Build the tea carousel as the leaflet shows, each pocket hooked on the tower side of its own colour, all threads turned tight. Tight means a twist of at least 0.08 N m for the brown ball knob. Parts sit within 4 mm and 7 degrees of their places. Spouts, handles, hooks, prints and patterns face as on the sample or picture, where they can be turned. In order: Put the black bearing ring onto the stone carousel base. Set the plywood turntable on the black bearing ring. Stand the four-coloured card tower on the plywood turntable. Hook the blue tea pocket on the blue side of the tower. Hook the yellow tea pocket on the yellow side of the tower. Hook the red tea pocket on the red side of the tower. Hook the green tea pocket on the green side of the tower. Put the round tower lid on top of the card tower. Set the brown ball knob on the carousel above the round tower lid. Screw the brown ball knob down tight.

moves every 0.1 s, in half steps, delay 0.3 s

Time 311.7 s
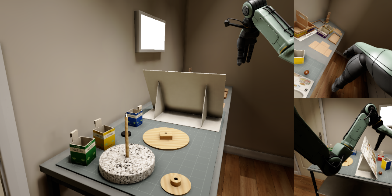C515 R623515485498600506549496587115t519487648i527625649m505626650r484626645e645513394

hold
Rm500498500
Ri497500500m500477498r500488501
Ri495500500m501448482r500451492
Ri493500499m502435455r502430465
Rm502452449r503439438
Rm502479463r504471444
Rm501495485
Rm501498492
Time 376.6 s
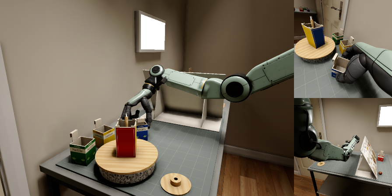C515 R494580427511591459404500473054t519518648i531591650m508591649r486548578e587536416

R487448455500512500500r500501497
R482442434500516500500r500501497
R478442422500518500500
R478458415500520500500r500501497
R480474413497520501500
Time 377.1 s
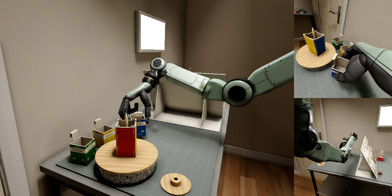C515 R492570421508591459402500480053t520519648i530591650m508590650r486549573e588539412

R485492427497516501500
R489504449500510500500r500501498
R495510472
R498508489
hold
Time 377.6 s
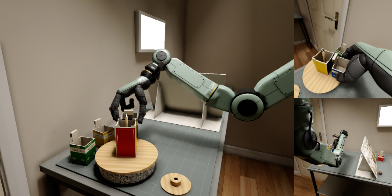C515 R487562399501591458400500497053t520519648i530590650m508590650r486550569e588547399

hold
hold
R501502498497500501500
R502506494496500502500
R502512494
R501514496
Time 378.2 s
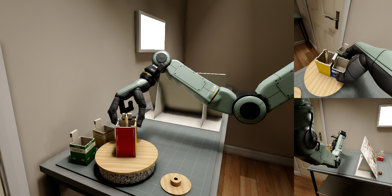C515 R486564396501591458400500498053t520519648i530590650m508590650r486551568e589549396

R500516500
R501516503
R501510503
R500506500
hold
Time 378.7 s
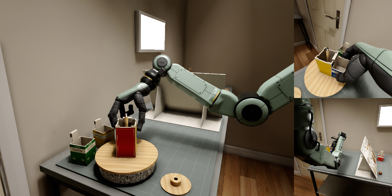C515 R486567395500590457400499498053t520519648i530590650m508590650r486551568e590550396

hold
hold
R500500500500498500500t500505500i500497500m500497500
Rt500501500i500499500m500499500
Rt500499500i500501500m500501500
hold
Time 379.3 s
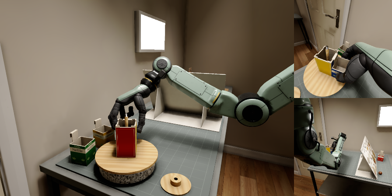C515 R486568395500590456400499498053t520519648i530590650m508590650r486551568e591551396

Rt500499500i500501500m500501500
Ri500501500m500501500
Rt500495500i500506500m500506500r500500501
Rt500491500i500510500m500509500r500498506
Ri500510500m500510500r500499506
Rt500496500r500499507
Rr500499506
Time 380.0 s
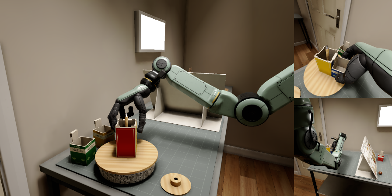C515 R486569395500590456400499497062t519514649i531595650m508595650r486551568e591551396

R500496500r500499505
R499484504
R499472509502498501500r500500502
R494462513509492504500
R488460514518484505500
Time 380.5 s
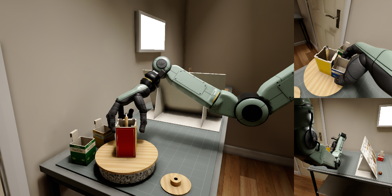C515 R486568395500590456400499497076t519508649i531603650m508603650r486548578e591551396

R484468513522478508500
R482480512523476509500
R482490509524476511500
R482494509524474514500
R484498509524476514500
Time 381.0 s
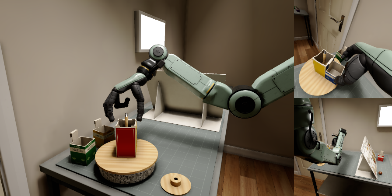C515 R483559400500595469402495483076t519508649i531603650m508603650r486548580e585545398

R483498510521478515500
R483502510520478516500
R484504509520478516500
R484504509519478518500
R485502511521478519500
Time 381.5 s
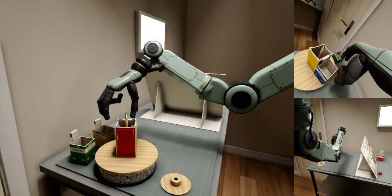C515 R478558403492599490410489459076t519508649i531603650m508603650r486548580e581540398

R487504513518478520500
R488506511515478520500
R487510513514478522500
R487514513513480523500
R485518514513480523500
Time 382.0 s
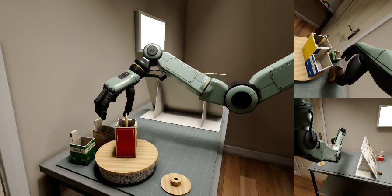C515 R473559407474597505424483438076t519508649i531603650m508603650r486548580e582541398

R484526513511480522500
R483534510508484517500
R486536510504490512500
R491522506503496507500
R496510502
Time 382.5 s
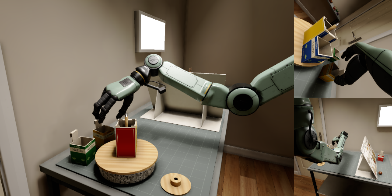C515 R468564410453588509442477422076t519508649i531603650m508603650r486548580e585543400

hold
hold
hold
R497512501
R493524500t500502500m500498500
R489538502t500505500i500497500m500495500
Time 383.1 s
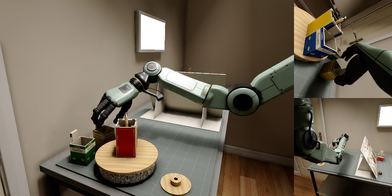C515 R466568411449586509445476420076t519508649i531603650m508603650r486548580e585543400

R486546503t500505500
R489542502t500505500i500497500m500495500
R492528502t500505500i500496500m500495500
R494514501m500495500
Rt500504500i500496500m500495500
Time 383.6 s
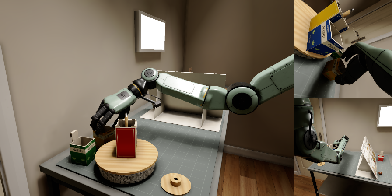C515 R463576412449586509445476420069t519512649i531601650m508599650r486548580e584542400

Rt500504500i500495500m500495500
Rt500499500i500495500m500500499
Ri500495500m500501500
Ri500494500
Ri500494499
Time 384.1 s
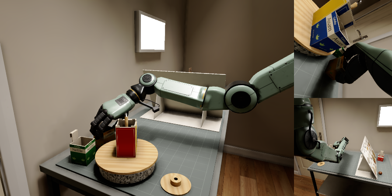C515 R462580412449586509445476420059t520516649i531596650m508594650r486548580e583541401

Rt500501500i500499500
R502498501t500506500i500499500m500498500r500500499
R502490501t501510499i500497499m500496499r500500497
R500476500500498500500t501512499i499495499m500495499r500500496
R504452501500496500500t501510499i499494499
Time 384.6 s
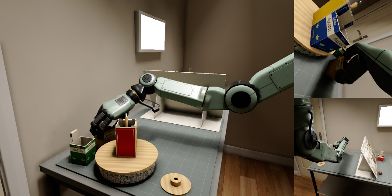C515 R462580412449586509445476420059t519514649i531589650m508595650r486548580e583541401

R510432500500494500500t500510499i499493499m500494499r500500497
R521418498500490500500r500500497
R529410496500486500500m500495499r500500497
R537408492500484500500t501511499r500501497
R545412485498482499500r500501497
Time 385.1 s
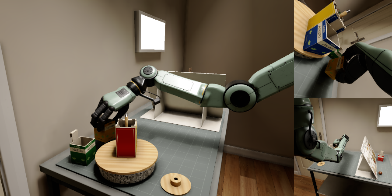C515 R463570412449586508448476418054t520517649i531590650m508593650r486549576e583540401

R556422475498480499500
R566432468501478498500r500501497
R575450462501480498500
R580464458498480499500
R585476454497480498500t500511499r500501498
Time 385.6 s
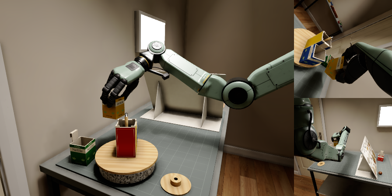C515 R475546408448585500461476411054t520517649i530589650m508592650r486550571e583539404

R584486451499480497500
R582502447499478497500
R575522444499476497500
R549552446499476497500
R523578453498476499500
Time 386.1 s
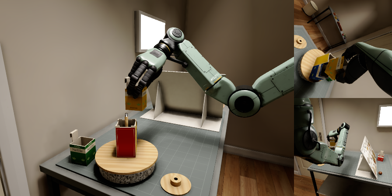C515 R497536396448585491478477405054t519517649i531589650m508592650r486551568e589546402

R499590463498480499500
R485586473499484497500
R481568482499490497500
R481548492
R488526496500498500500
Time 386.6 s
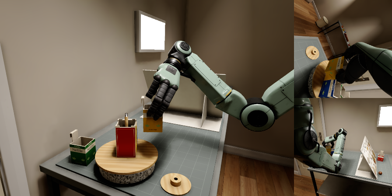C515 R508552383451585481497477403054t519517649i530589650m508592650r486551567e597556396

R496510499
R497502501
hold
hold
R494502501502502501500
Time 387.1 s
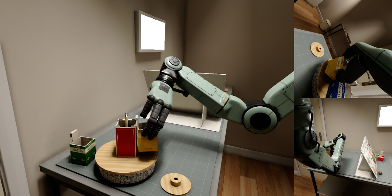C515 R504564380454586478503476403054t519517649i530589650m508592650r486551567e597557394

R488506499
R491512499502502501500
R497516501
R500518500
R500514500
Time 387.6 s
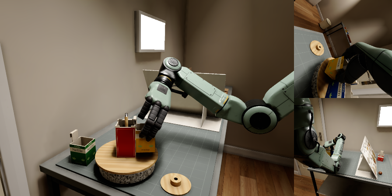C515 R502565380453586479502477403054t519517649i530589650m508592650r486551567e596556393

R502510501
R502506501
R500504500
hold
hold
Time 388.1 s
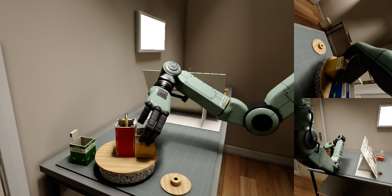C515 R502568380453586480501478403054t519517649i530589650m508592650r486551567e598557393

Rt501508499i500496499m500497499
Rt500503500i500498500m500499500
Rt500499500i500501500m500501500
hold
Rt500499500i500501500m500501500
R500500500t500499500i500501500m500501500
Rt500497500i500503500m500503500
Rt501494500i500509500m500506500r500499504
Rt501492500i500512500m500509500r500497507
Rt500495500r500497508
Rt500498500r500499507
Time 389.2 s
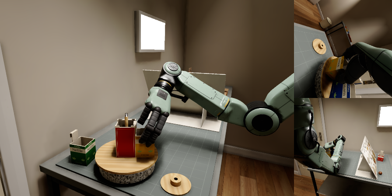C515 R502569380453586480501478402060t519514649i531592650m508595650r486551567e598558393

R502498501r500500505
R504488501t500501500r500500504
R507474505
R509454516500502500500
R508438530502504501500
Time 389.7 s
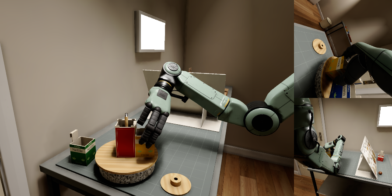C515 R502569380453586480501478403076t519508649i531604650m508603650r486548577e598558393

R501430552502506501500
R494430569502508504500
R486436577502510504500
R482442582503510502500
R480446586505510503500
